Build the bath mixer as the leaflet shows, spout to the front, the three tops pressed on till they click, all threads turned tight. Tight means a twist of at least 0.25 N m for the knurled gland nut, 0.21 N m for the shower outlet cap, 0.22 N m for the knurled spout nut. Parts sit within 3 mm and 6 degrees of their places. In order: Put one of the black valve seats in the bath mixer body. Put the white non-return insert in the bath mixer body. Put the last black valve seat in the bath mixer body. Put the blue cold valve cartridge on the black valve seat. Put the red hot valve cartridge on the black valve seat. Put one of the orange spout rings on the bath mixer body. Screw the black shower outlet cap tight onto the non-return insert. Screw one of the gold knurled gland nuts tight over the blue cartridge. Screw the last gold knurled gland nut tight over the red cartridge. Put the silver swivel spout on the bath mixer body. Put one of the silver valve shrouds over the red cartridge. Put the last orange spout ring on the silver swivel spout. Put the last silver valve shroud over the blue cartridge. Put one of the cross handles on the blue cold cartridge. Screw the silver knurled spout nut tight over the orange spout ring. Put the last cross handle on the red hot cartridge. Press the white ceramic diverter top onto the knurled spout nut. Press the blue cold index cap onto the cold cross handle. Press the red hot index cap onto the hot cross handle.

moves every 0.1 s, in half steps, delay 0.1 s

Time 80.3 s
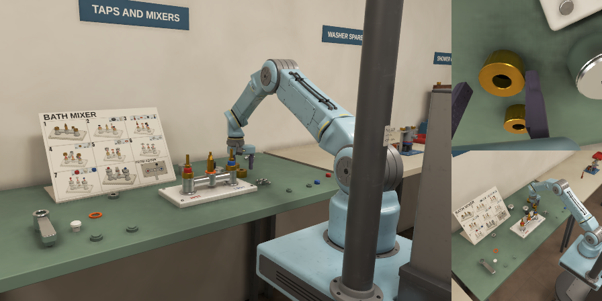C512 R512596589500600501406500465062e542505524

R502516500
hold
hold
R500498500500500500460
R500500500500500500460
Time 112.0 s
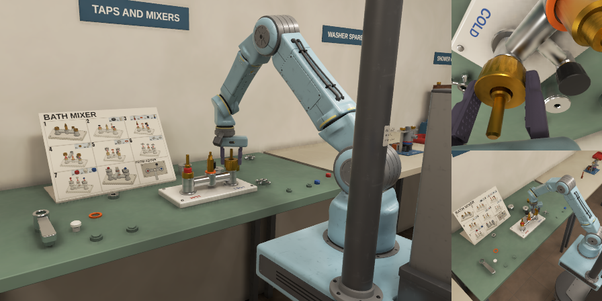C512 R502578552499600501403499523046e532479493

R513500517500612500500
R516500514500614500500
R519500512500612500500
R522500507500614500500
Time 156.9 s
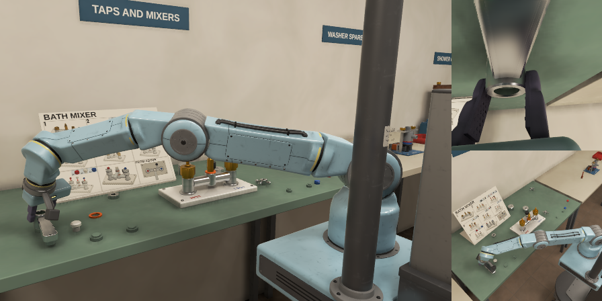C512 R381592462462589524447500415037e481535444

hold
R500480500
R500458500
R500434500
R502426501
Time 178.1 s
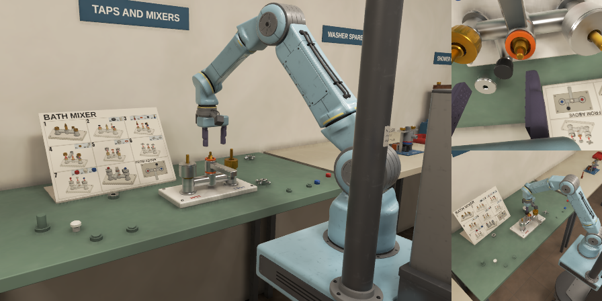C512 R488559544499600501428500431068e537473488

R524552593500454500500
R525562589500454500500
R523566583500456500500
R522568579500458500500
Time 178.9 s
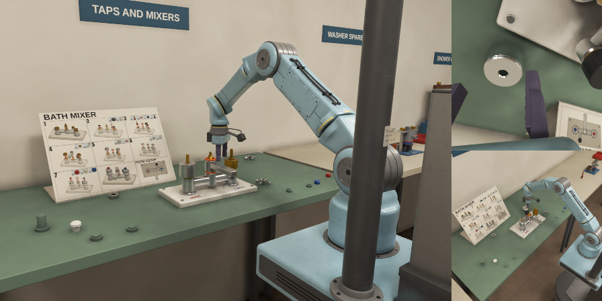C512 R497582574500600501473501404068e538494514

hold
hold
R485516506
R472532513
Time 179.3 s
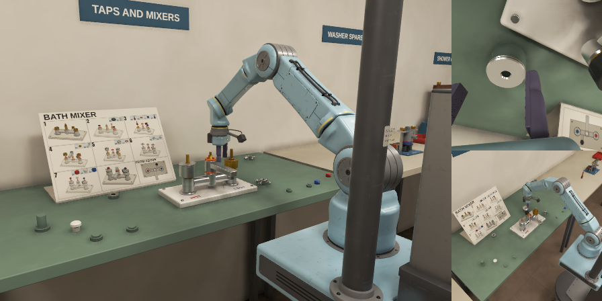C512 R496582575499600501473501404068e537495515

R476550512
R487554507
R495546505
R499532504
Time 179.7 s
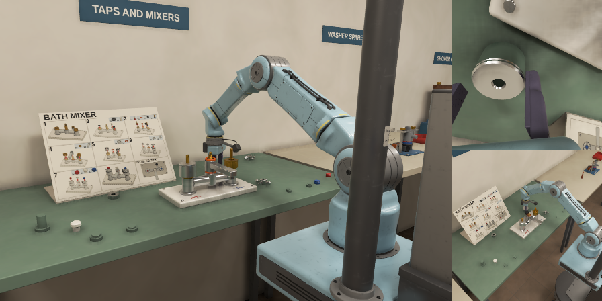C512 R492593577500600501473500404068e534503518

R502516501
hold
hold
R500500500500500500460
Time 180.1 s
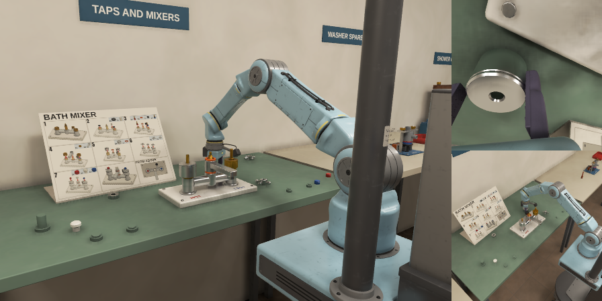C512 R492595577500600501473501404068e533504519

R500500500500500500460
R500500500500500500460
R500500500500500500460
R500500500500500500490
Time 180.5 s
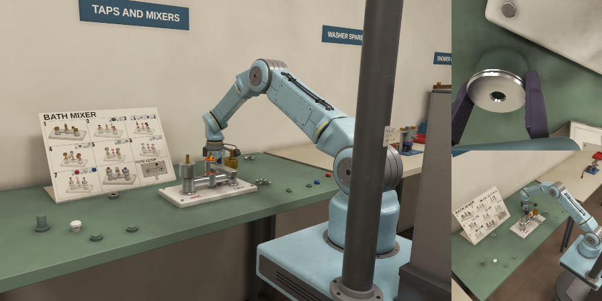C512 R492595577500600501473501404053e533504519

R500500500500500500490
R500500500500500500490
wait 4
R500472498500504500500
R501444498500512500500
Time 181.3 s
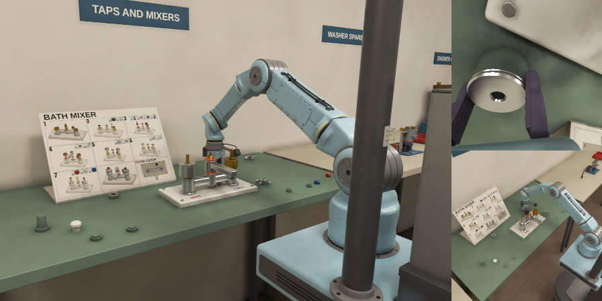C512 R492593577500600501471500404053e534503518

R503420489500526500500
R505410480500538500500
R510406465500546500500
R515408453500550498500
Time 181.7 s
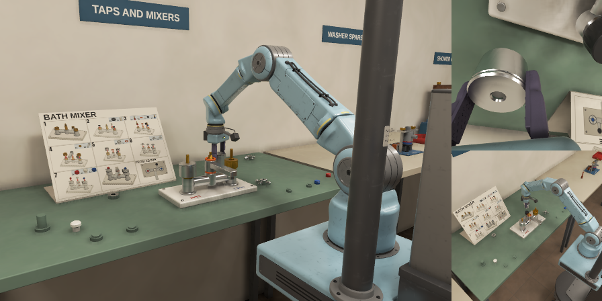C512 R494574573499600501447501415053e536491510

R518418442500550498500
R520430433498550500500e512432427
R523442422498550500500
R524456417500546498500
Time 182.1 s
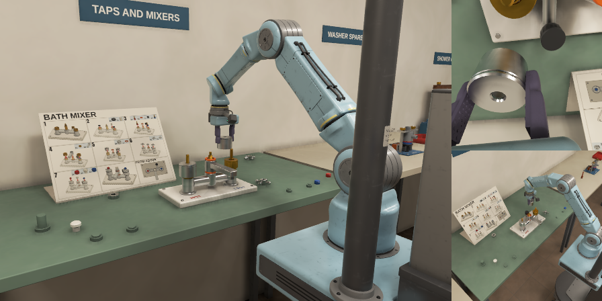C512 R498559558499600501419500441053e539476494

R522482431500534498500
R516506450498524500500
R508512475498512500500
hold
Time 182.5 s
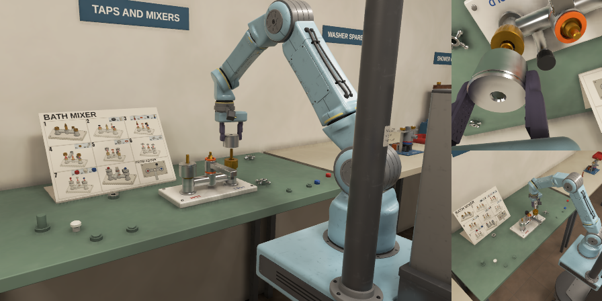C512 R501557547499600501409499458053e541469486

hold
hold
R500520500
R500542500
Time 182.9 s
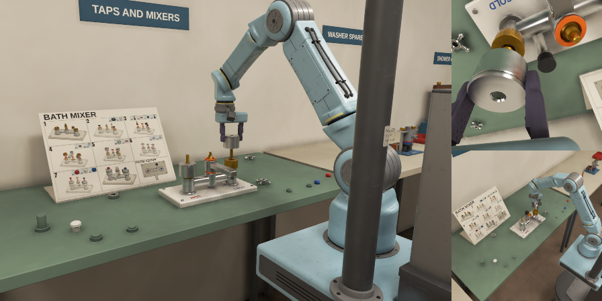C512 R501559547499600501410499457053e541470486

R500552500
R500552500
R500550500
R500546500
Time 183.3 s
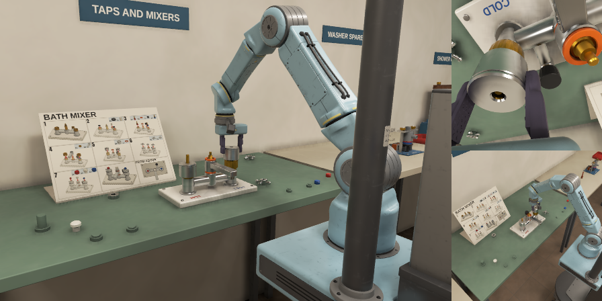C512 R501570547499600500410499457053e538474490

R500534500502502500500
R500524500
R500512500500500500500
hold
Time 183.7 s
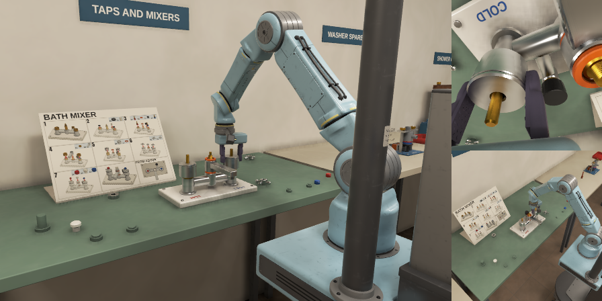C512 R501576547499600501409500458053e536476492

hold
R500500500500500500510
R500500500500500500509
hold
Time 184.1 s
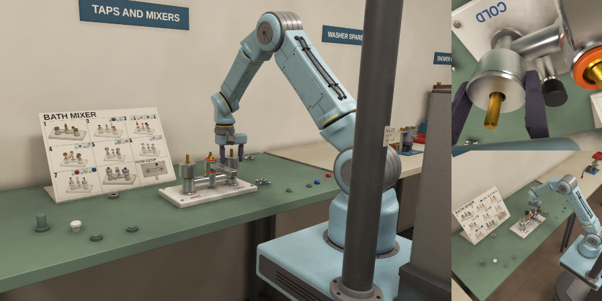C512 R501576547499600501409500458062e536476492

hold
R500498500
R498486499
R495468497
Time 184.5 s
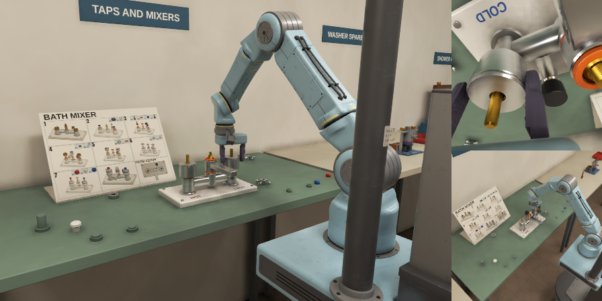C512 R501575547499600501409500458062e536475491

R497440497
R500420500
R500424500
R500446500
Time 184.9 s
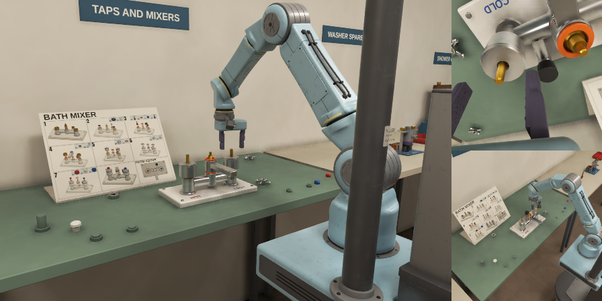C512 R501560547499600501409500458062e540470486

R498472500
hold
hold
hold
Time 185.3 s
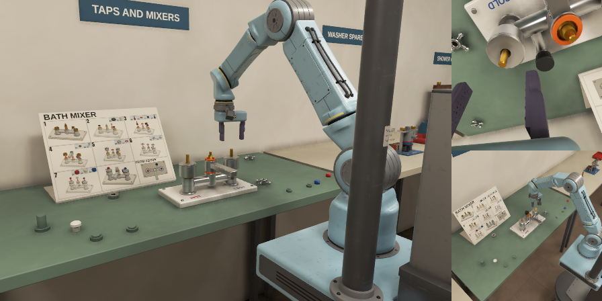C512 R501556547499600501409500458062e541469485

B500499500
R500500500 B500493500
B500483500
B500470501
B500459501
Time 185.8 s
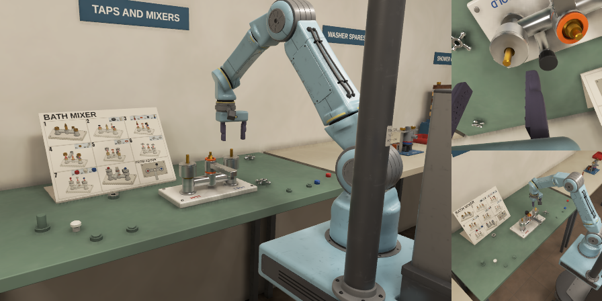C512 R504556549499600501409500458062e547469489

B500450501
B500443501
B500439501
B500438501
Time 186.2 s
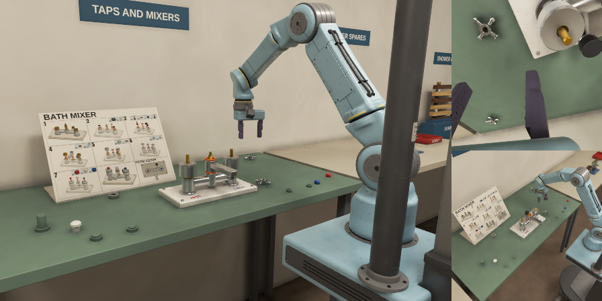C512 R523556562499600501409500458062e566469503

B500440501
B499445501
B499452501
B500460501
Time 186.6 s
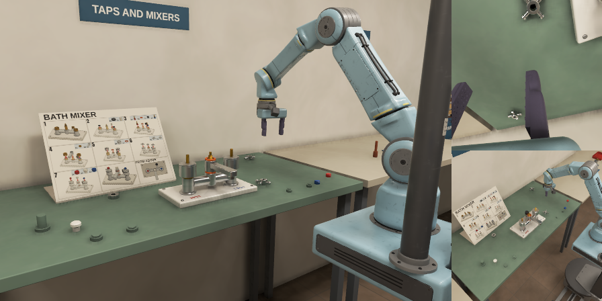C512 R543556576499600501410499457062e586469516

B500472500
B500484500
hold
hold
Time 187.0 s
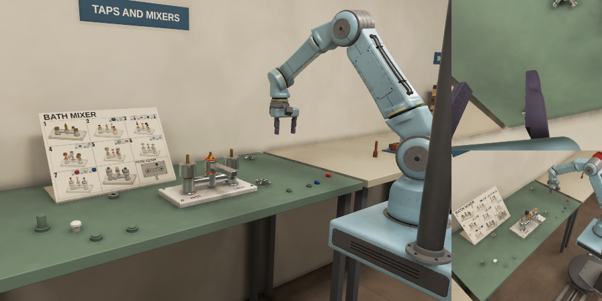C512 R552556583499600501410499457062e593469521

hold
hold
hold
hold
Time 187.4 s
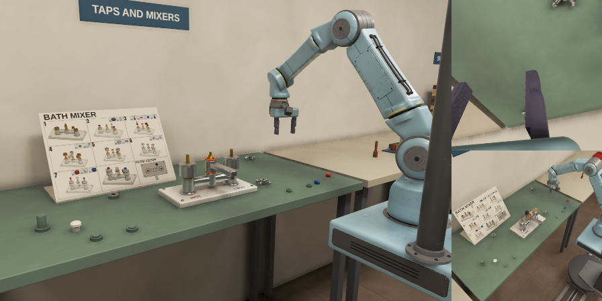C512 R551556582499600501410500457062e592469521

R496510524495480497479
R491520548490458492500
R488530565484442487500
R489530569484432486500
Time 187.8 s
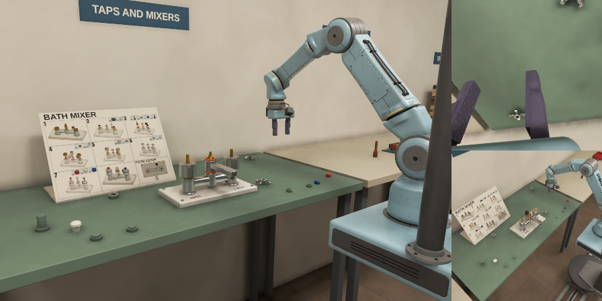C512 R550560591505600495424501434041e589477531

R490530573485426483500
R490530573489424480500
R491528568493424479500
R491526568495426479500
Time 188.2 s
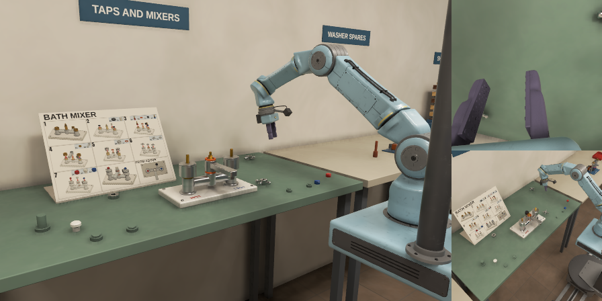C512 R548566606524597494471501404041e581495546

R491526570497426478500
R489526571500424477500
R489524571504424476500
R487524571509424477500
